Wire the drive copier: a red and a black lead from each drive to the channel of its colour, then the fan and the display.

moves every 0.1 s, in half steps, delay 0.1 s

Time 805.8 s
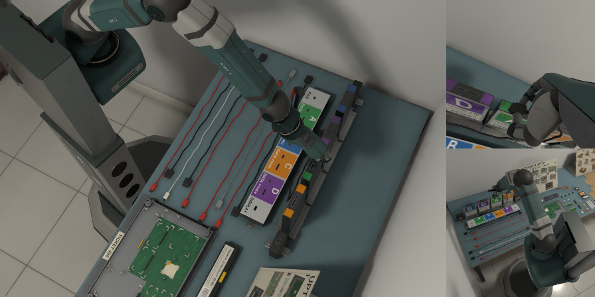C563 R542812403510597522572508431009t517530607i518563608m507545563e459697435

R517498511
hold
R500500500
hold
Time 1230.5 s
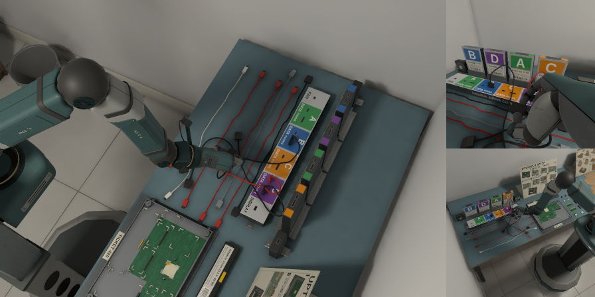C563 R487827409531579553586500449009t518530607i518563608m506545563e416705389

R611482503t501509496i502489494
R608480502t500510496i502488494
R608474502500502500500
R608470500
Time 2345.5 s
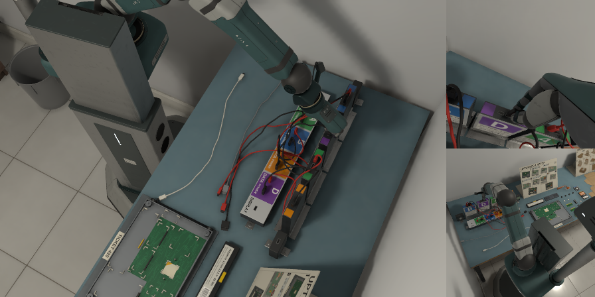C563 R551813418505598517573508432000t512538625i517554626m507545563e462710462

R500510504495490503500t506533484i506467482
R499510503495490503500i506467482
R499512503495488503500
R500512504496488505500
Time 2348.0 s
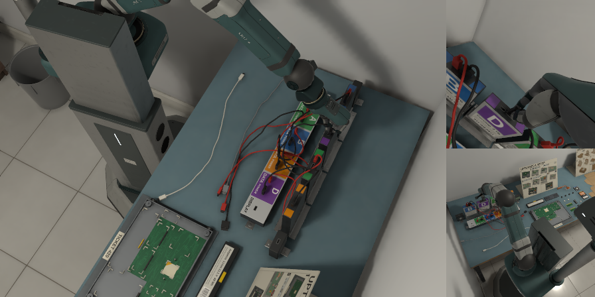C563 R551813419495600499590504456000t514540624i516556627m507545563e462710463

R496518505496490505500
R496518505496492505500
hold
hold
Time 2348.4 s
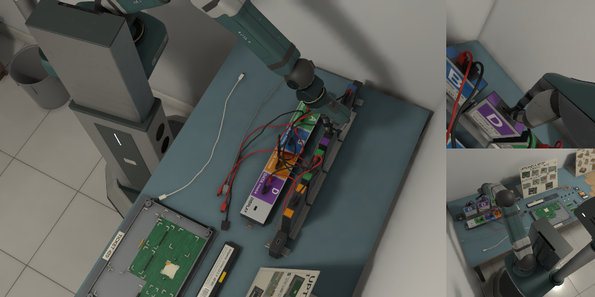C563 R551813419494600495592503461000t515540624i516556627m507545563e462710463

R496518505497498499500
R494518506495498496500
R494516506494498494500
R496516505494498494500
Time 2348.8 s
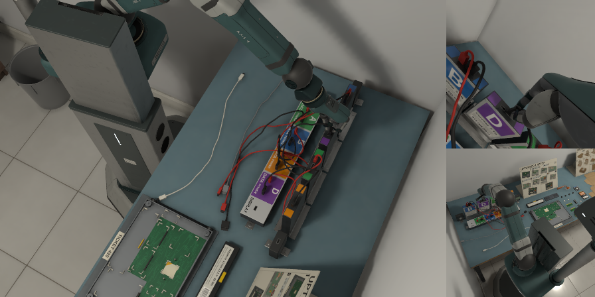C563 R551813419498600493592499462000t515540624i516556627m507545563e462709464

R496516505494498494500
R496516505494498494500
hold
hold
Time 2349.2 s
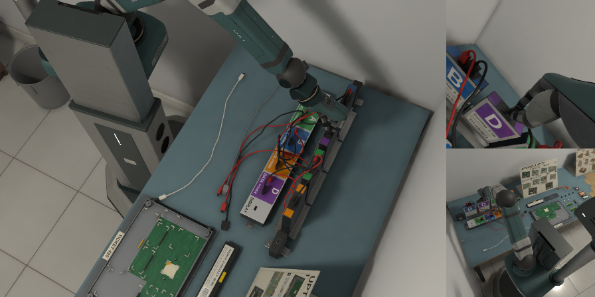C563 R551813419504599489593492463000t515540624i516556627m507545563e461707464

hold
R498518504t506537480i509459476
R498520504t506538479i509458475
R499522505i509458474
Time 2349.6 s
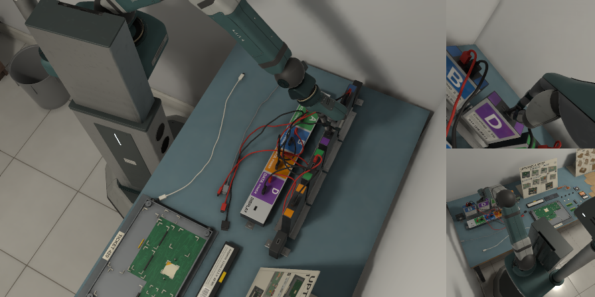C563 R551813419504599489593492463000t515541624i516556627m507545563e461707464

R499524505
R499526505
R499528505
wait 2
R499530505
R499532505
R499534505
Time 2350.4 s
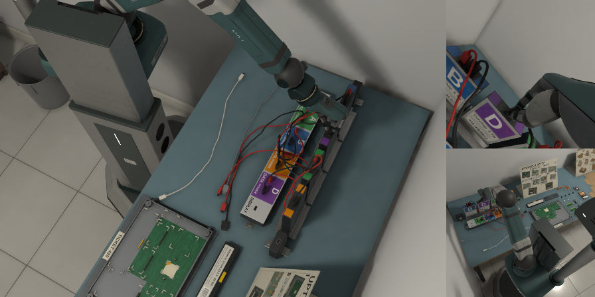C563 R551814419504599488593492463000t515541624i516556627m507545563e461708464

R499536505
R499536505
hold
hold
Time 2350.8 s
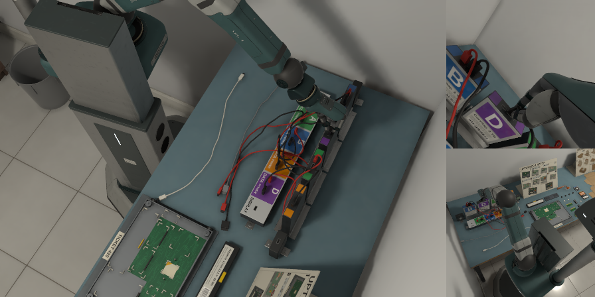C563 R551814420505599488593491463000t514542623i516557627m507545563e461708464

R500530504t506535481i509458476
R500526504t506534482
R499522503t506533482i509459477
R499520503t506532483i509459478
R499516503i508460478
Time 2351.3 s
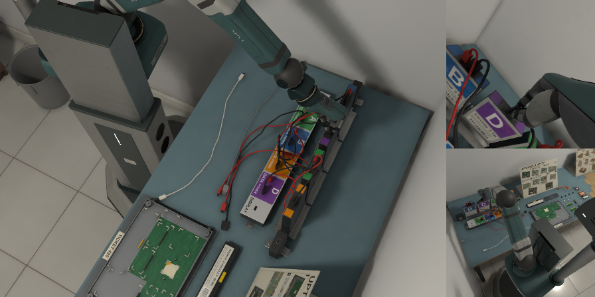C563 R551814420504599489593492463000t514543623i516558627m507545563e461708464

R499512503
R501510502t505531484
R501506502
R500504500
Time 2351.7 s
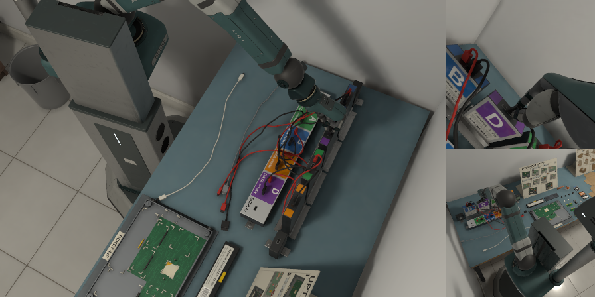C563 R551814419503599489593493463000t515542623i516558627m507545563e461707464

R500502500
hold
R501502502
hold
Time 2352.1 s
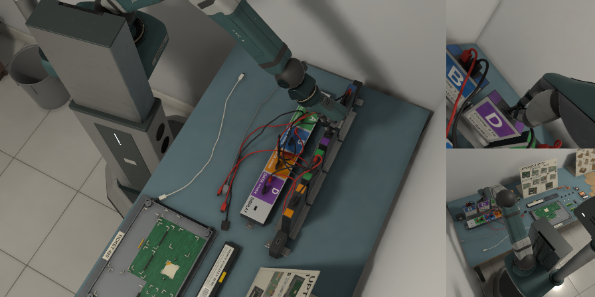C563 R551814419503599489593493463000t515542624i516558627m507545563e460707464

hold
R497500499503506498500
R496498498508510498500
R496498498511514496500
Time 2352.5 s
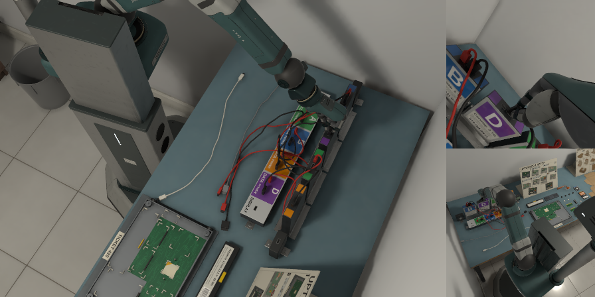C563 R550813419504599491592493461000t515542624i516558627m507545563e460707464

R496500498511516496500
R496500498510514494500
R496502498507510496500
R497502499500500500500
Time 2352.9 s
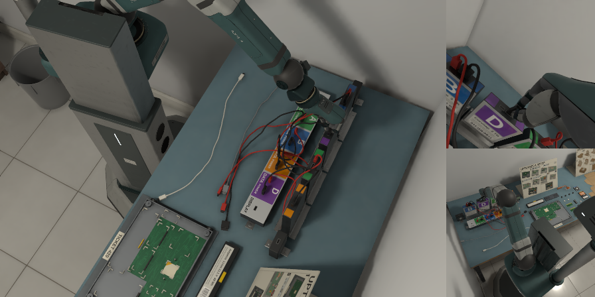C563 R550813419507600497587493451000t514542624i516558627m507545563e460707464

R498504501495492503500
hold
hold
R500504500499496503500
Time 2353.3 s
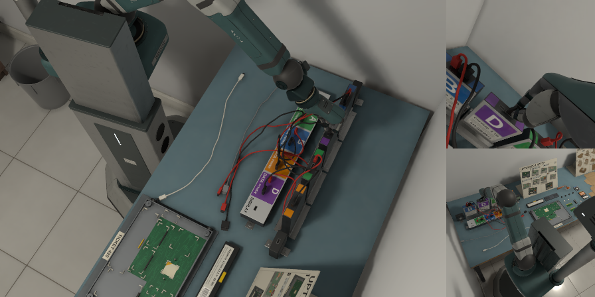C563 R550813419506600496588493453000t514542624i516558627m507545563e460707464

R499506503498494504500
R499508503495494503500
R499510503497494502500
R499512503497494502500
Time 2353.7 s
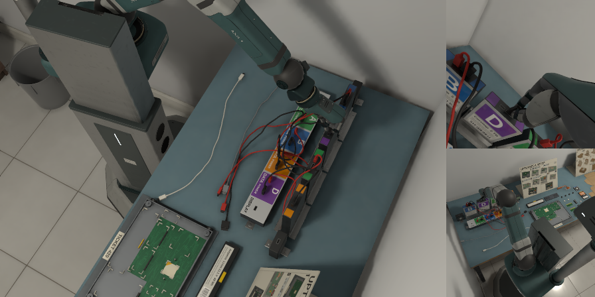C563 R550813419505600493590493457000t514542624i516558627m507545563e460707464

R499512503496494505500
R499514503496494505500
R499514503497494502500
R499514503
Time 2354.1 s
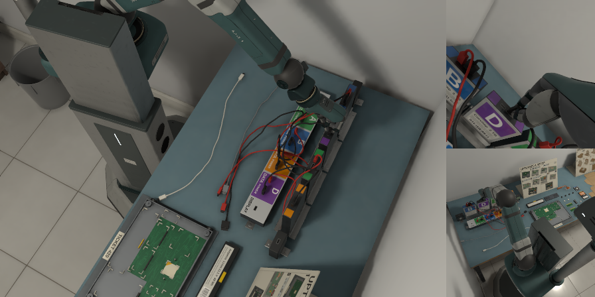C563 R550814419504599490592493461000t515542624i516558627m507545563e460707464

R499514503499498503500
hold
hold
R499516503499498503500t505534481i509458476
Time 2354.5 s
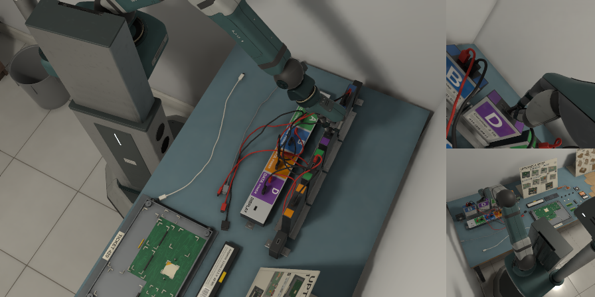C563 R550814419504599490592492462000t515542624i516558627m507545563e461707464

R498518504497496502500t505535480i509457475
R499520505497494502500
R499520505497494502500
R499522505497494502500
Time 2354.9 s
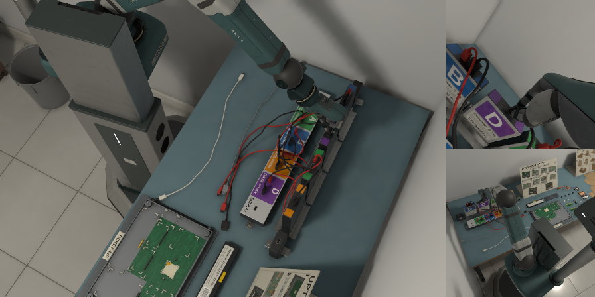C563 R550814419504599487593491464000t515543623i516558627m507545563e461707464

R500524504497496502500
hold
hold
R500524504t506535480i510455474
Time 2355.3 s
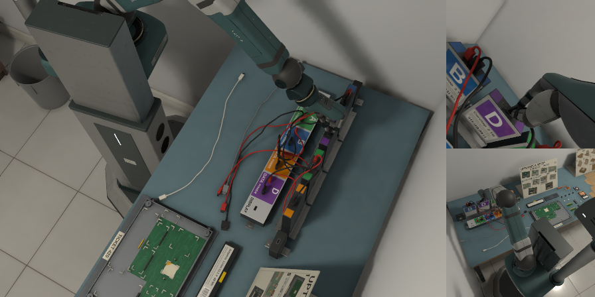C563 R550814419505599485594490466000t515543623i516558627m507545563e461707464

R499526505t506536479i510455473
R499530505
R499532505i510454472
R499532505
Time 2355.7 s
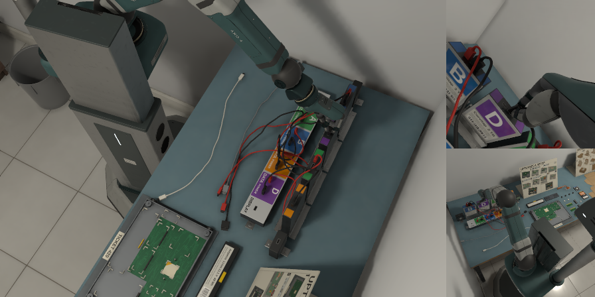C563 R550814419506599485594490466000t515544623i515559627m507545563e461707464

R499534505
hold
hold
R501536506
R500538507
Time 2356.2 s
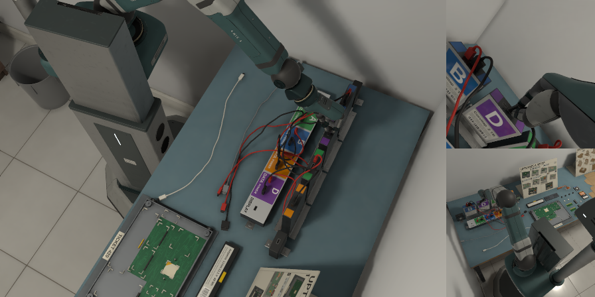C563 R550814419506599485594489466000t515544623i515559627m507545563e461707464

R500540507
R501540509
hold
hold
R500542507502500503500t507536478i511451470
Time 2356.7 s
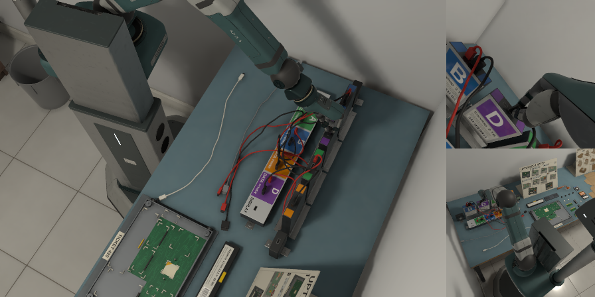C563 R550815420506599485593489466000t514545623i515560627m507545563e461707464

R498546508501500502500t507537477i511451469
R498548508503500501500i511450469
R498548508503500501500
R499538505
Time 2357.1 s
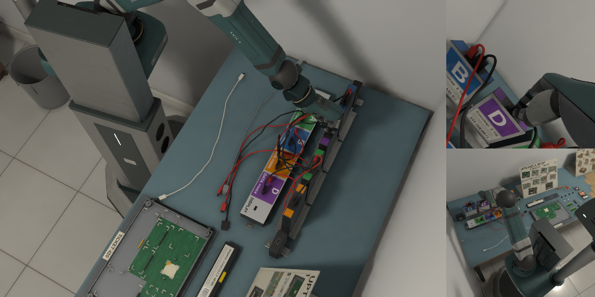C563 R549816420509598485593486465000t514546622i515562628m507545563e461708464

hold
hold
R502532503t506531482i510452473
R504526502t505528484i509455476
R504522502503500505500t505526486i509457479
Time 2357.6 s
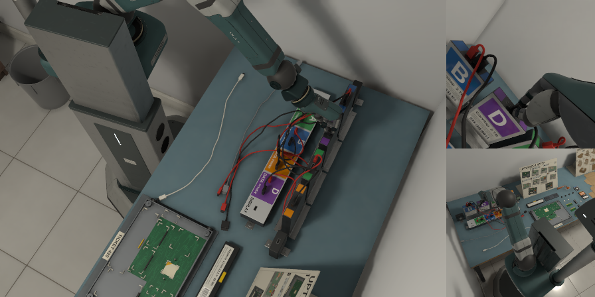C563 R549816420509598484593486465000t514546622i515561628m507545563e461708464

R503516501t504525487i508459480
R503512501t504524488i508461481
R504508500t504523488i508462482
R504502500t504523489i507463483
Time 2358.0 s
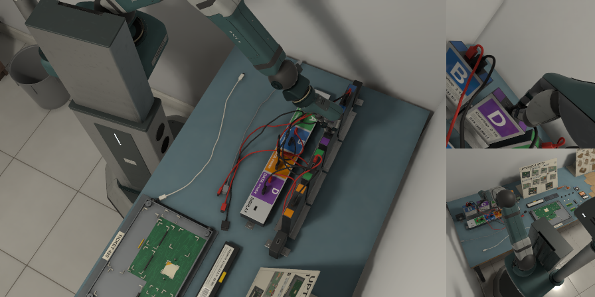C563 R550816420508599485593487465000t515545623i515560627m507545563e461707464

R502498499
R502498499
Rt503524489i507465484
hold
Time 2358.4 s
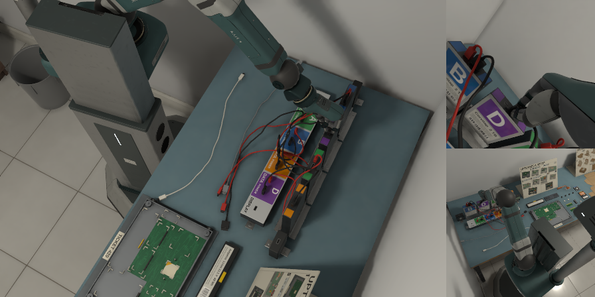C563 R550816420507599485593488465000t516543624i515559627m507545563e460707464

hold
hold
R500498500
R502498499
R502496499
hold
R502496499
R502494499
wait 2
R500496500t502522490i505470487m500500501
R500498500t501508496i503485494m500499505
R502498499t500492500i500501498m500499510
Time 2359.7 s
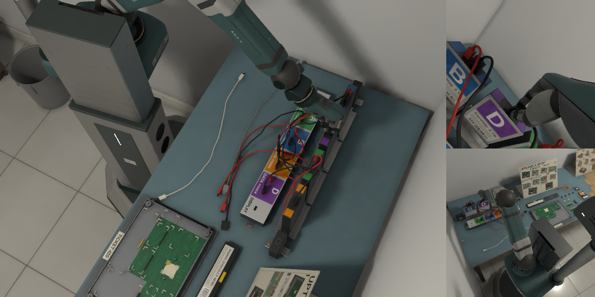C563 R550815420507599485593488465000t516542624i516558627m507545563e460707464

R505496497500500500500t499486500i498508498m500500508
R503490498509506504500t498486500i498509498m500500506
R502486496517514509500t499488500
R503480498521516509500t499492500i500503500
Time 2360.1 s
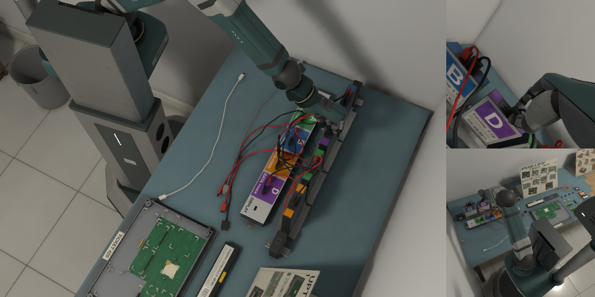C563 R551814419505599489592491461010t515529624i515565625m507544572e461707464

R503478501518516508500t500495500m499500501
R503484501512510505500
R500494500t500500501
Rt500503500m500500501
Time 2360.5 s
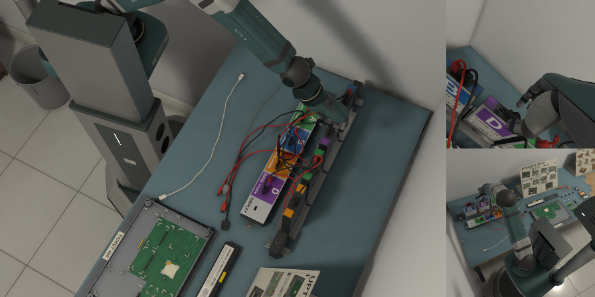C563 R551810419500600500588500453017t515523624i515566625m506544574e460707464

R500500500500500500500t500505500
R500500500t500505500
R500494500t500504500
R497456502t500503500
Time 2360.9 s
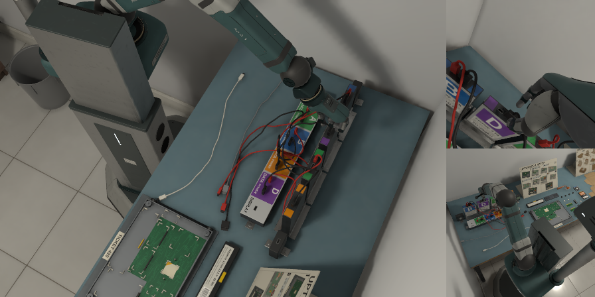C563 R551810419500600500588500453013t515527624i515566625m506544574e460707464

R495418507
R501410530502498499500t500502500
R513426555503496498500t499500500
R529458578505496497500t500499500
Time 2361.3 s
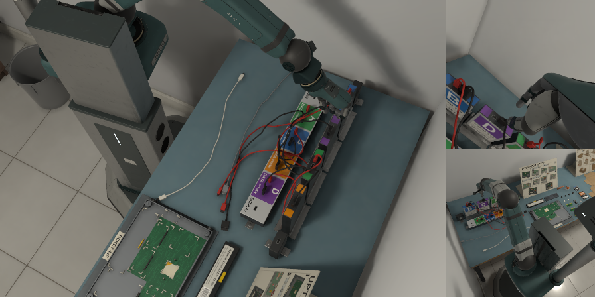C563 R552794425501600501589500454010t515529624i515566625m506544574e454700469

R540482593507494496500
R541498599509494495500
R540502601509494495500
R537504603510492497500
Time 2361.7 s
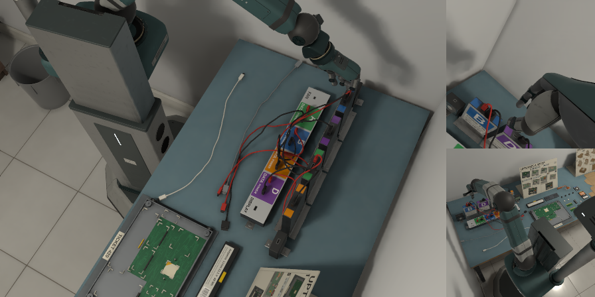C563 R560792445504600507591500458012t515528624i515566625m506544574e456699476

R534504598508492498500
R521502564505496497500
hold
R500500504
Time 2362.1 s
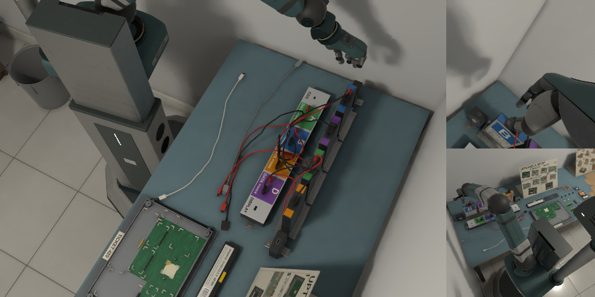C563 R565792459505599511592500461012t515528624i515566625m506544574e458700480

hold
hold
hold
B497500499
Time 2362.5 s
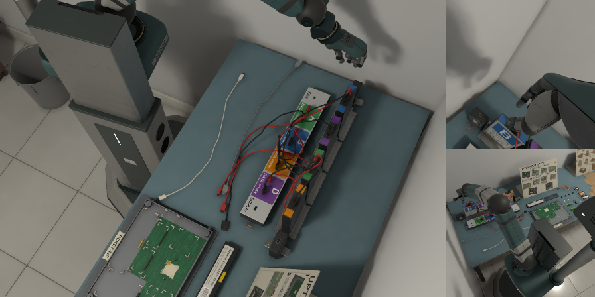C563 R565792459505599511592500461012t515528624i515566625m506544574e458700480

B488500496
B475500491
B461500486
B451501481
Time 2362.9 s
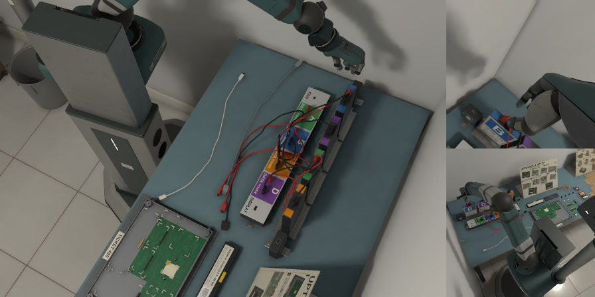C563 R561792447505599511591500459012t515528624i515566625m506544574e455700470

B443501478
B438501477
B436501478
R499500498 B438501477
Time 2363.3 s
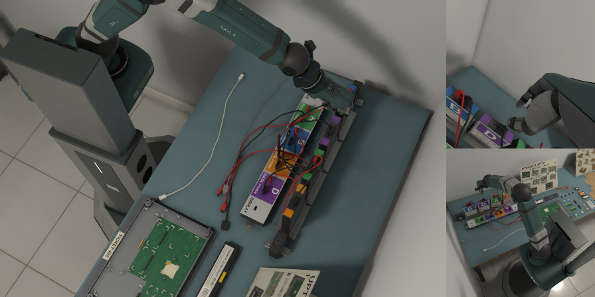C563 R548792412506599510588500453012t515528624i515566625m506544574e444700443

B443501479
B450501482
B460501486
B472501491
